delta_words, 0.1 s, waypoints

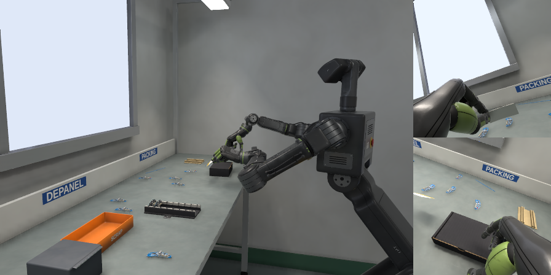R 153 337 1785, -2 92 -38, -97 7 22, 41, tips 15 9 125, 15 85 126, 6 44 75, -10 40 66, -21 39 60. L 39 330 1552, -75 55 36, 62 78 11, 0, tips 16 -40 124, 17 -50 125, 6 -45 62, -10 -43 56, -22 -42 51. Base. Camera 444, 0 14 99, 100 -1 0

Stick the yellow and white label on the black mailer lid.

R up 1 near 1 tipaway 0 open 1t500500500i500500500m500500500r500500500l500499500 L left 1 near 2 tipaway 0t504486495i501505497m500500500r500501500l501501500 B504485498
